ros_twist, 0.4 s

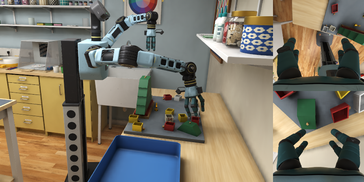R 604 -429 996, 24 -21 -95, 67 74 0, 63, tips 18 -40 131, 19 39 131, -19 39 131, -19 -39 130. L 424 163 1246, 0 0 -100, 0 -100 0, 112, tips 19 66 131, 19 -66 131, -19 -66 131, -19 66 131. Base. Camera 242 -1441 1417, 5 95 -30, 100 -5 2

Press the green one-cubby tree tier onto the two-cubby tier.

right_twist: {linear: {x: -0.052, y: -0.017, z: -0.044}, angular: {x: 0.00, y: 0.00, z: 0.00}}
right_gripper: {position: 0.062}
right_thumb: {thumb_x: 0.000, thumb_y: 0.000, thumb_z: 0.000}
right_index: {index_x: 0.000, index_y: 0.000, index_z: 0.000}
right_middle: {middle_x: 0.000, middle_y: 0.000, middle_z: 0.000}
right_ring: {ring_x: 0.000, ring_y: 0.000, ring_z: 0.000}
left_twist: {linear: {x: -0.001, y: -0.001, z: 0.001}, angular: {x: 0.00, y: 0.00, z: 0.00}}
left_gripper: {position: 0.112}
left_thumb: {thumb_x: 0.000, thumb_y: 0.000, thumb_z: 0.000}
left_index: {index_x: 0.000, index_y: 0.000, index_z: 0.000}
left_middle: {middle_x: 0.000, middle_y: 0.000, middle_z: 0.000}
left_ring: {ring_x: 0.000, ring_y: 0.000, ring_z: 0.000}
cmd_vel: {linear: {x: 0.000, y: 0.000}, angular: {z: 0.000}}
